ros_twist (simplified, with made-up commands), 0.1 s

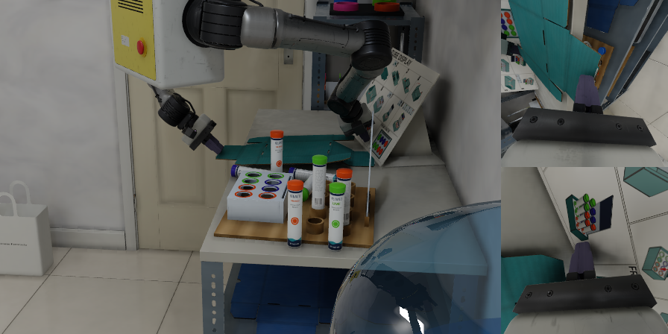R 622 -58 902, 63 12 -77, 69 -54 48, 0. L 217 137 876, 58 -49 -65, -50 42 -76, 0. Base. Camera -741 -1607 1528, 49 80 -34, 85 -53 0

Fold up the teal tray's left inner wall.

right_twist: {linear: {x: -0.009, y: 0.010, z: 0.000}, angular: {x: 0.00, y: 0.00, z: 0.00}}
right_gripper: {position: 0.000}
left_twist: {linear: {x: 0.020, y: 0.010, z: 0.000}, angular: {x: 0.00, y: 0.00, z: -0.09}}
left_gripper: {position: 0.028}
cmd_vel: {linear: {x: 0.000, y: 0.000}, angular: {z: 0.00}}
